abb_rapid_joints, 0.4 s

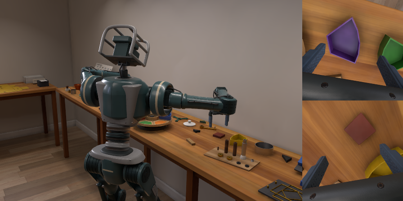R joints 73 76 -74 97 -94 91 -20, 427 -439 953, 0 0 -100, 65 -76 0, 101. L joints 104 44 -112 81 102 -80 4, 538 282 973, 0 0 -100, 49 87 0, 101. Torso joints 405. Base. Camera -1247 -729 1530, 88 40 -25, 41 -91 0
T_ROB_R: MoveAbsJ [73.4,76.3,-73.8,97.4,-93.6,90.6,-20.0], vmax, fine, tool0;
T_ROB_R: g_MoveTo 100.5;
T_ROB_L: MoveAbsJ [104.1,43.6,-112.2,80.5,102.2,-79.8,4.2], vmax, fine, tool0;
T_ROB_L: g_MoveTo 100.7;
Set_torso [405.0];
Set_base [0.0,0.0,0.0];

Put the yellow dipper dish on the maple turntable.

T_ROB_R: MoveAbsJ [69.9,82.4,-72.9,87.6,-92.6,86.9,4.0], vmax, fine, tool0;
Set_base [-0.1,-0.1,0.0];
